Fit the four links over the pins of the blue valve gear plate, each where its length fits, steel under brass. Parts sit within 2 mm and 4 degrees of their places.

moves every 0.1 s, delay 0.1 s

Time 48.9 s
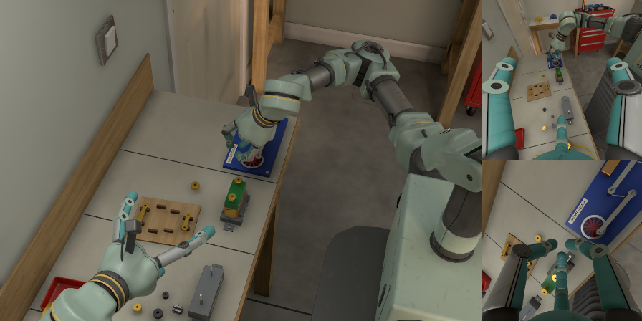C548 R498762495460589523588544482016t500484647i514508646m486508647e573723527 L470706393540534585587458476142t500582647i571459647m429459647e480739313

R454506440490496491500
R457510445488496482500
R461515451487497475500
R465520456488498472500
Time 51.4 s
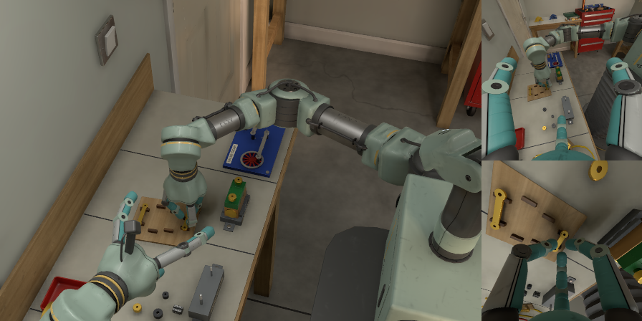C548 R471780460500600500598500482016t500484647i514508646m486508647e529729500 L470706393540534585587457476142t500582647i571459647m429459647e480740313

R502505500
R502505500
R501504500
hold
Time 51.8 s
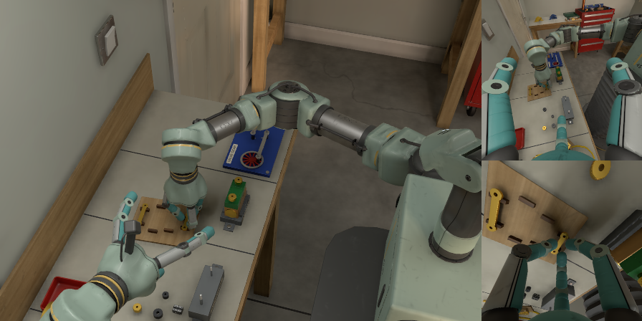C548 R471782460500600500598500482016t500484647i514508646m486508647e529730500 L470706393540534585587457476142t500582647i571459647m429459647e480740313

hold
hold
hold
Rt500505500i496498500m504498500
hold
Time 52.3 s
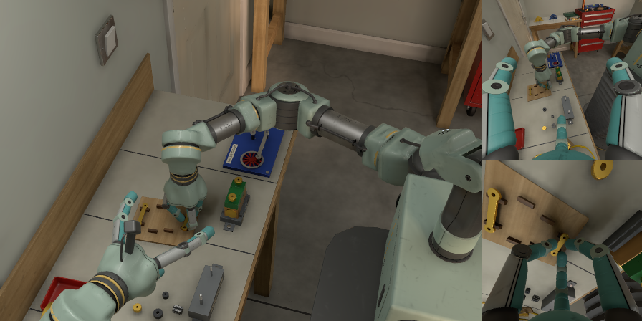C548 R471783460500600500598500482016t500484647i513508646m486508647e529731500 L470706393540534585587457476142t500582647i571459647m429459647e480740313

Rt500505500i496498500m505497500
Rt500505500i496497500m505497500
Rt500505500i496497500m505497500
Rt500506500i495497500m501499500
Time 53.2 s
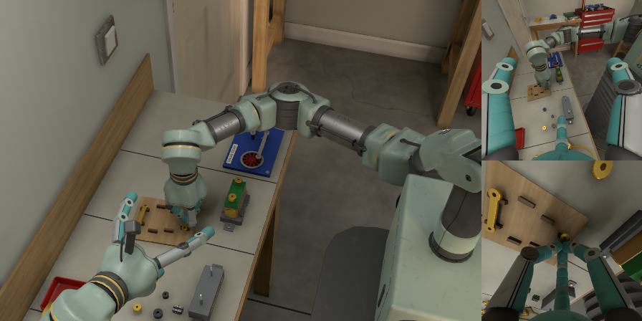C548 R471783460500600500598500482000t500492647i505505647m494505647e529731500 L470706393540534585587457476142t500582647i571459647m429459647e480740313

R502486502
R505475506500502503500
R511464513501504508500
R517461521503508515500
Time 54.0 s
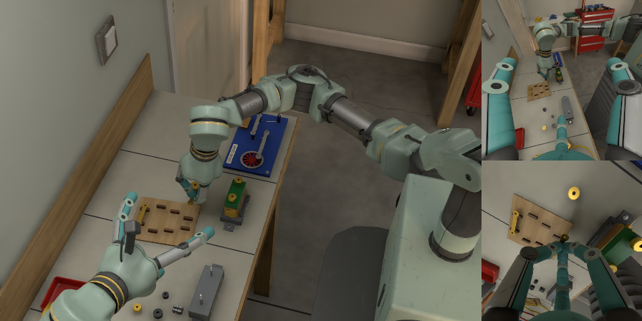C548 R477768468480598505593521471000t500492647i505505646m495505646e540726511 L470706393540534585587457476142t500582647i571459647m429459647e480739313

R530485541502525523500e552500529
R531488543500528518500e551497526
R531490545496531513500
R531491547493533509500
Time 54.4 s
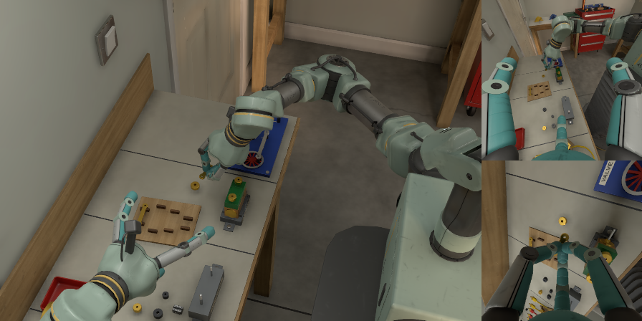C548 R485763482458589517574545450000t500492647i505505646m495505646e557727521 L470706393540534585587457476142t500582647i571459647m429459647e480740313

R532494548492533506500
R532497549491533503500
R531499548489532499500
R529501547486530493500
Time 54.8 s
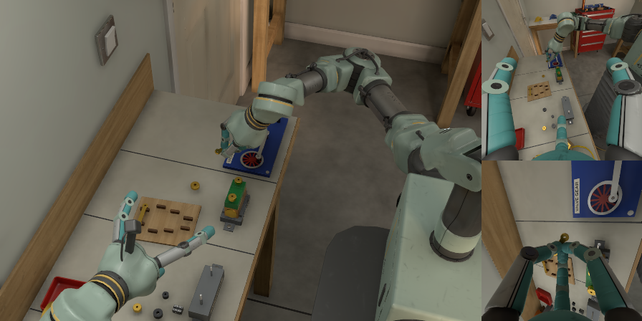C548 R494761498458587525548545424000t500492647i505505646m495505646e572727527 L470706393540534585587457476142t500582647i571459647m429459647e480739313

R527502545484527488500
R526504545482525484500
R526507544480522481500
R525511542480519481500
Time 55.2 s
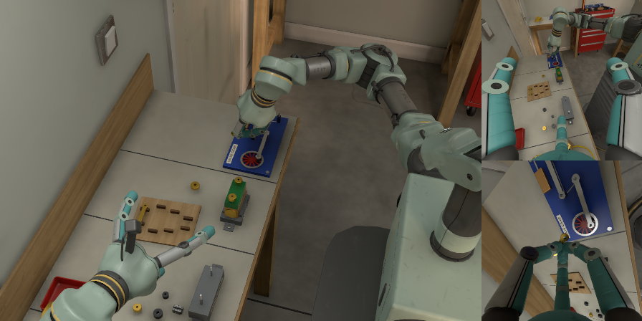C548 R504763513474594521524527407000t500492647i505505646m495505646e581725529 L470706393540534585587458476142t500582647i571459647m429459647e480739313

R525516540482515483500
R521520534487510487500
R516522524492506491500
R510518513
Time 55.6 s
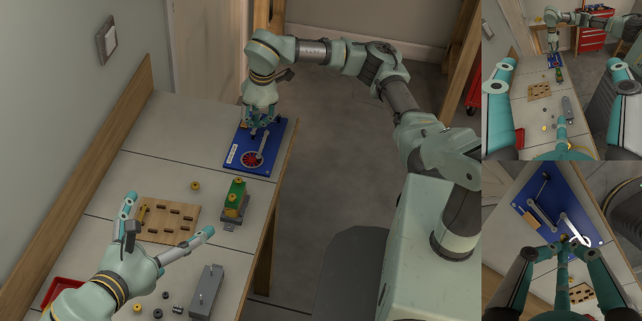C548 R512769527497600502509503400000t500492647i505505646m495505646e583725529 L470706393540534585587457476142t500582647i571459647m429459647e480739313

R505511505
hold
hold
hold
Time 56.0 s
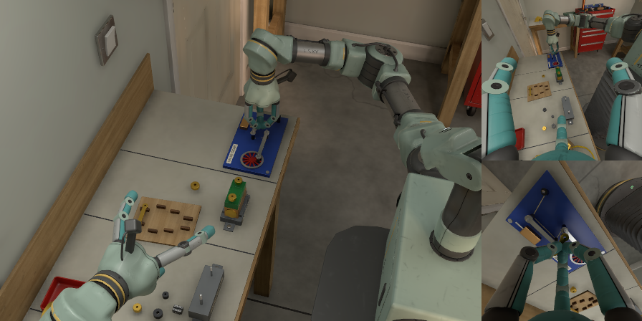C548 R514773529500600500507500400000t500492647i505505646m495505646e584726529 L470706393540534585587458476142t500582647i571459647m429459647e480739313

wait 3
R501498498
hold
hold
R500498498
hold
hold
R501500499499500501500
R502502500
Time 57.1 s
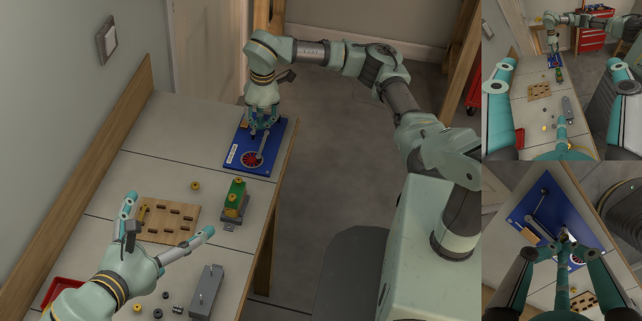C548 R514773529500600500507500400000t500492647i505505646m495505646e584726529 L470706393540534585587457476142t500582647i571459647m429459647e480739313

R502504500
R502505499
R501506499
R501506499
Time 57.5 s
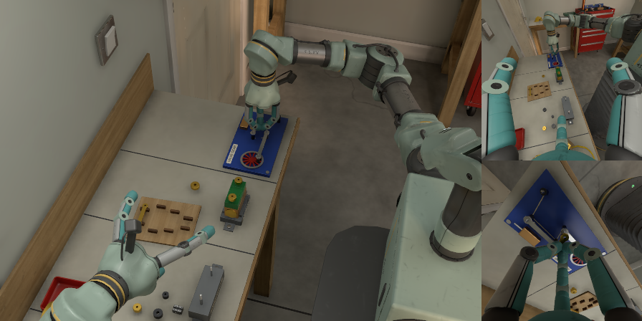C548 R514775529499600499507500400000t500492647i505505646m495505646e584727529 L470706393540534585587457476142t500582647i571459647m429459647e480739313

R501505499
R501505499
R501505499
R501506499
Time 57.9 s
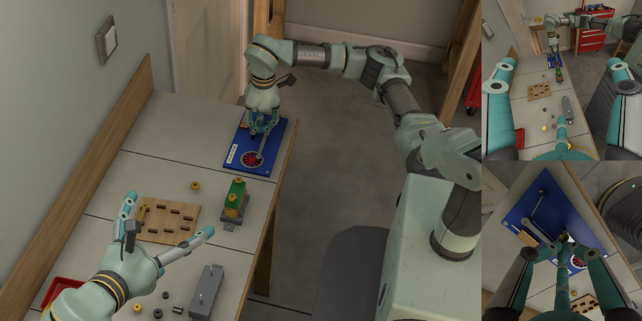C548 R514777529499600499507499400000t500492647i505505646m495505646e585727529 L470706393540534585587457476142t500582647i571459647m429459647e480739313

R501505498
hold
hold
hold
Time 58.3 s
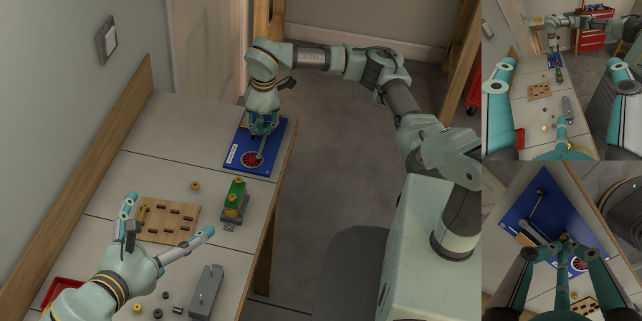C548 R514778529499600500507500400000t500492647i505505646m495505646e585728529 L470706393540534585587457476142t500582647i571459647m429459647e480739313

Rt500523484i474483476m527482476
Rt500516489i481487484m520486484
Rt500503496i496496495m504495495
Rt500493500i508502500m493502500
Rt500492501i508503501m491504501
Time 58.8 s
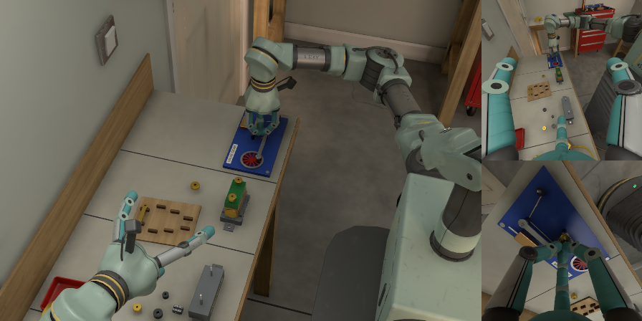C548 R514779529499600500507500400000t500491646i506505646m495504646e585728529 L470706393540534585587457476142t500582647i571459647m429459647e480739313

Rt500492501
Rt500493501m496502501
Rt500499500i502501500
R500497499
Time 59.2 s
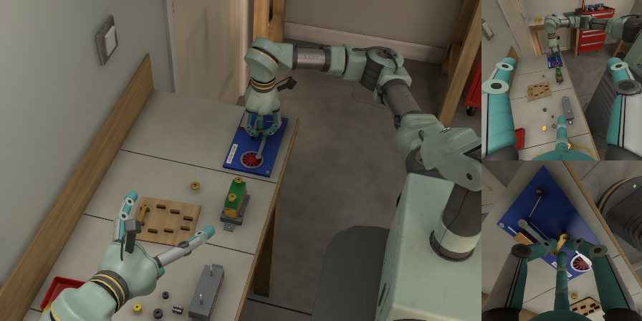C548 R514779529499600499507500400016t500483646i513507647m487508647e585728529 L470706393540534585587457476142t500582647i571459647m429459647e480739313

R498490497t500502500
R494481493501499501500
R485474484505497505500
R476471474510495509500
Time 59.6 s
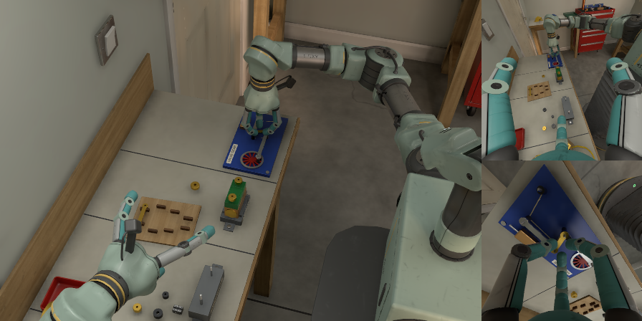C548 R513777529499600500508500400016t500484647i514508646m486508647e584728529 L470706393540534585587457476142t500582647i571459647m429459647e480739313

R469474465515491515500
R465479461519487519500
R464484460521483522500
R463488459521480522500
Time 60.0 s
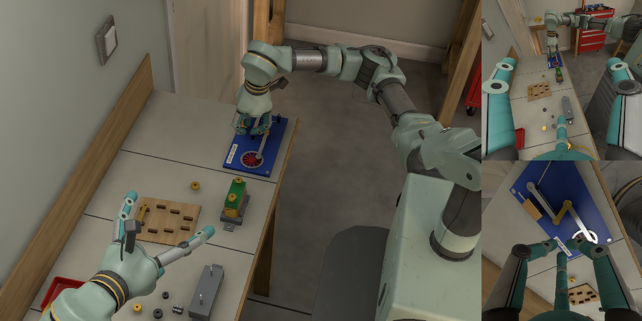C548 R503768519483597515517518403016t500484647i514508646m486508647e579727528 L470706393540534585587457476142t500582647i571459647m429459647e480739313

R460490458519476518500
R457492456516472512500
R455494454513469506500
R453496454512467501500
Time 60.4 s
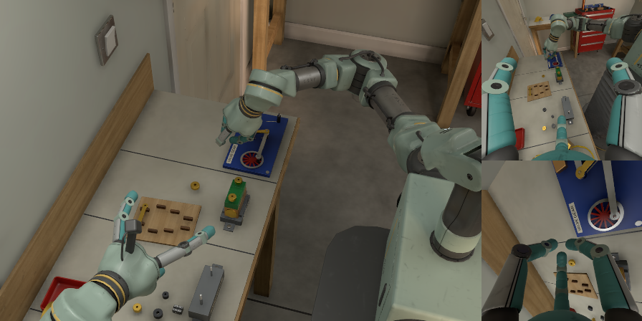C548 R491766508461588526532540414016t500484647i514508646m486508647e573729527 L471706393540534585587458476142t500582647i571459647m429459647e480739313

R453498454512467498500
R453499454511467497500
R452501454510467494500
R453503455508468490500
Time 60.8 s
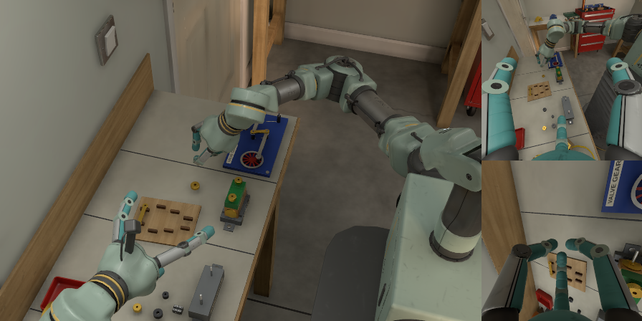C548 R474765492453586521563549440016t500484647i514508646m486508647e555730520 L470706393540534585587457476142t500582647i571459647m429459647e480739313

R454505458504471484500
R456506460500474478500
R459508463496478474500
R462509465495482472500
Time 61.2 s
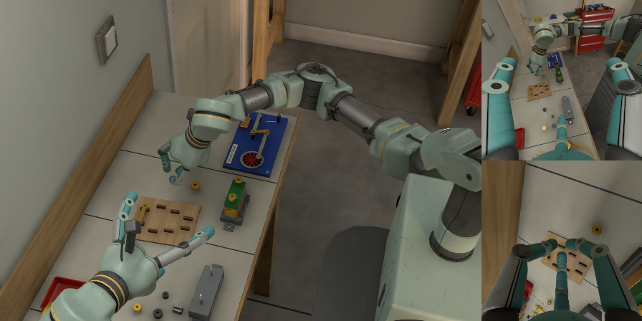C548 R461767480461591513583541463016t500484647i514508646m486508647e541727511 L470706393540534585587458476142t500582647i571459647m429459647e480739313

R465513468494486473500
R468517471495489476500
R474520476496492482500
R483522483498495488500
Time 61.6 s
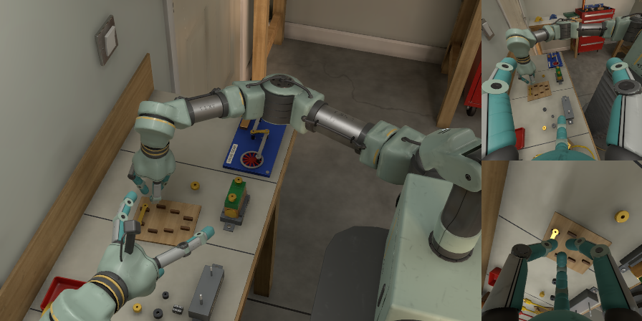C548 R449772469489599502597511478016t500484647i514508646m486508647e522721492 L470706393540534585587457476142t500582647i571459647m429459647e480739313

R491520491499497494500
R497513496
hold
R501501500
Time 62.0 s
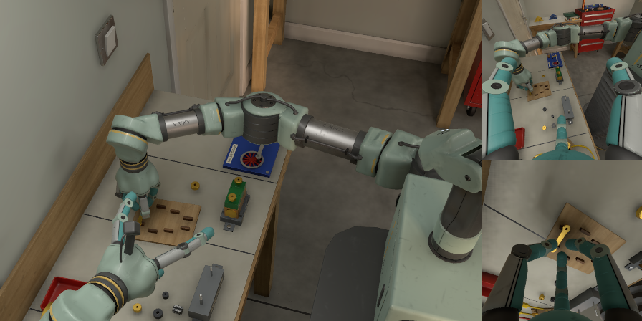C548 R445779464500600500598500482016t500484647i514508646m486508647e514722480 L470706392540534585587457476142t500582647i571459647m429459647e480739313

hold
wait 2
R502499500
hold
R503499501
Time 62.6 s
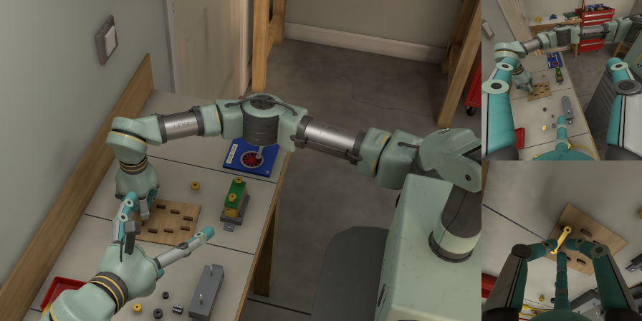C548 R444780464500600500598500482016t500484647i514508646m486508647e514722480 L470706393540534585587457476142t500582647i571459647m429459647e480739313

hold
R503499501
hold
hold
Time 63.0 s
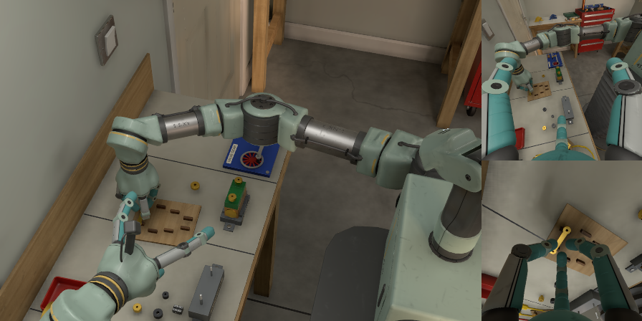C548 R445780465500600500598500482016t500484647i514508646m486508647e514722480 L470706393540534585587457476142t500582647i571459647m429459647e480739313

hold
R502501500
R502503500500501500500
R502505500
R502506500
R502506500
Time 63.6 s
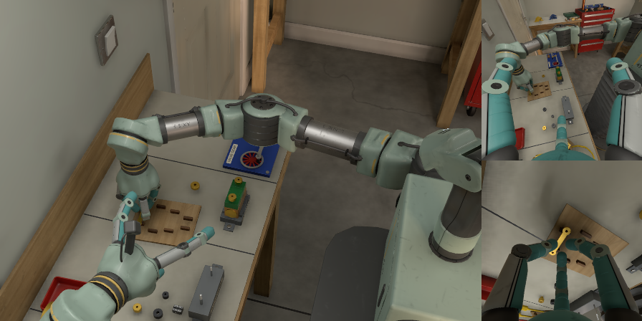C548 R445781465500600500598500482016t500484647i514508646m486508647e514723480 L470706393540534585587457476142t500582647i571459647m429459647e480739313

R502505500
R502503500
hold
hold
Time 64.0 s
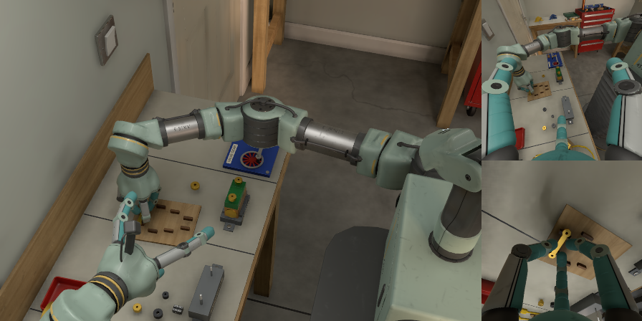C548 R445783465500600500598500481016t500484647i514508646m486508647e514724480 L470706393540534585587457476142t500582647i571459647m429459647e480739313

hold
Rt500505500i496498500m504498500
hold
Rt500505500i496498500m504497500
Rt500505500i496498500m505497500
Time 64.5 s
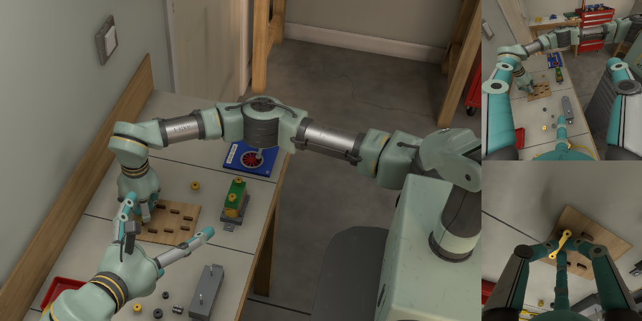C548 R445783465500600500598500482010t500487647i512507646m489507647e514724480 L470706393540534585587457476142t500582647i571459647m429459647e480739313

Rt500500499i496497500m505497500
Rt500499500i496497500m501499500
Ri495497500
Rt500503499i496498498m505497497
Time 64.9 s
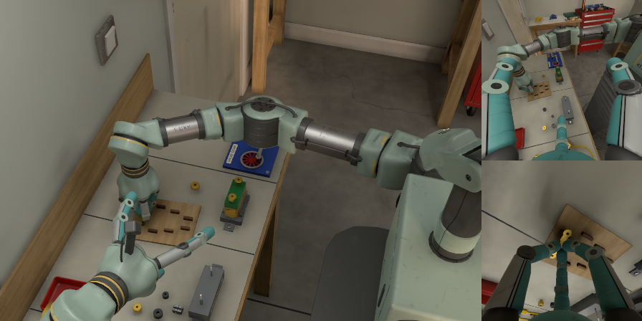C548 R445783465500600500598500481003t500489646i508505647m493505647e514724480 L470706393540534585587458476142t500582647i571459647m429459647e480739313

Rt500512494i485491489m517490489
Rt500520488i476486479m527485479
R502496501t500523485i473484475m530483474
R504488503m529483475
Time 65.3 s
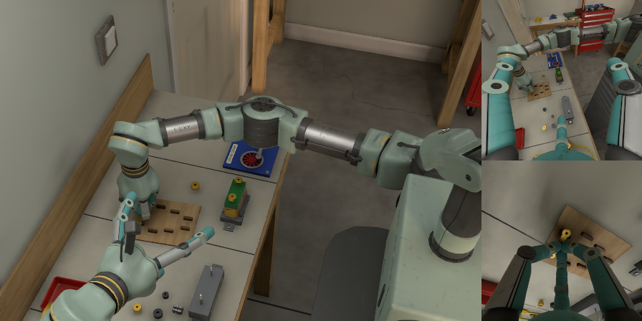C548 R445783465500600500598500481000t500490646i505503646m494503646e514724480 L470706393540534585587457476142t500582647i571459647m429459647e480739313

R508478507500501503500i474484476
R516471514501502508500
R525470522503504514500
R531473528504507520500
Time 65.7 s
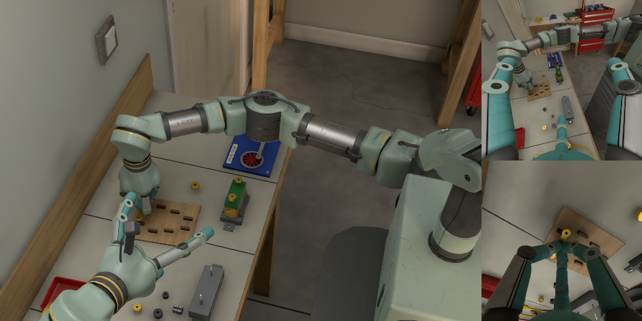C548 R446778466497600501598503481000t500490646i505503646m495503646e517722485 L470706392540534585587457476142t500582647i571459647m429459647e480739313

R534477531505510525500e551513560
R537482533506513528500
R540485535506516530500
R543486538504520527500
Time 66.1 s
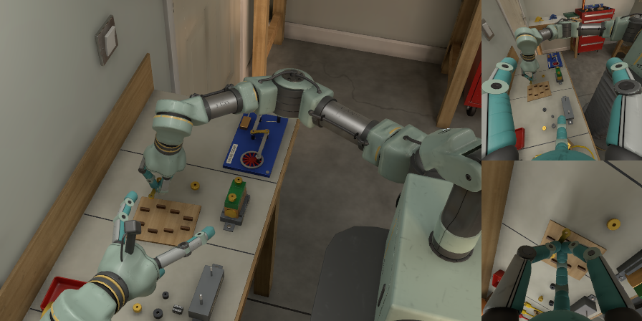C548 R455771476474596508592527472000t500490646i505503646m495503646e532724505 L470706393540534585587458476142t500582647i571459647m429459647e480740313

R547487542500524522500
R548488545496528515500
R549490548493530510500
R549493548491532506500
